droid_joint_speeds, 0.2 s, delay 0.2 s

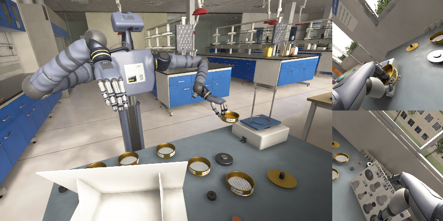R joints 82 50 -55 109 -116 97 -132, 556 -234 402, 0 0 -100, 100 0 0, 96, tips 15 -12 123, 21 106 124, 4 106 125, -13 107 122, -28 104 102. L joints 52 83 -86 129 2 -64 101, 466 391 149, 30 12 -95, -88 -36 -32, 0, tips 15 -38 124, 21 -55 126, 4 -52 124, -12 -51 122, -27 -62 109. Torso joints 722. Base. Camera 1094 -362 574, -80 47 -38, 52 85 -5

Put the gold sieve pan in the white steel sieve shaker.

[0.00, 0.00, 0.00, 0.00, 0.00, 0.00, 0.00, 0.00, 0.000, 0.000, 0.000, 0.000, 0.000, 0.000, 0.000, 0.000, 0.000, 0.000, 0.000, 0.000, 0.000, 0.000, 0.000, 0.07, 0.21, 0.18, -0.55, 0.44, 0.77, -0.42, 1.00, 0.000, 0.000, 0.000, 0.000, 0.000, 0.000, 0.000, 0.000, 0.000, 0.000, 0.000, 0.000, 0.000, 0.000, 0.000, 0.000, 0.000, 0.000, 0.00]
